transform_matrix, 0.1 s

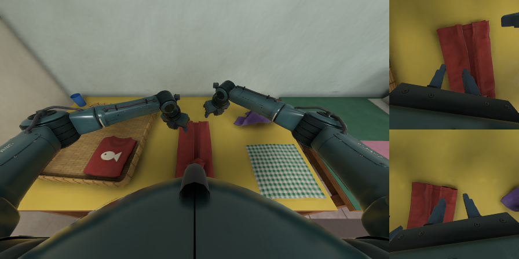R 622 -87 101, 34 17 -93, 38 -92 -2, 42. L 527 67 98, 24 -16 -96, -40 -91 5, 40. Base. Head 0 50. Camera 106 0 589, 64 0 -77, 0 -100 0
right matrix: 0.859 0.381 0.342 0.622 0.344 -0.924 0.166 -0.087 0.379 -0.025 -0.925 0.101; gripper: 0.042
left matrix: 0.885 -0.400 0.238 0.527 -0.371 -0.915 -0.159 0.067 0.281 0.052 -0.958 0.098; gripper: 0.040
base: 0.000 0.000 0.000
head: 0.000 0.873

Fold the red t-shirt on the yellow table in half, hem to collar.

right matrix: 0.793 0.500 0.349 0.630 0.448 -0.866 0.223 -0.083 0.414 -0.020 -0.910 0.091
left matrix: 0.812 -0.512 0.280 0.565 -0.465 -0.858 -0.221 0.072 0.353 0.049 -0.934 0.088
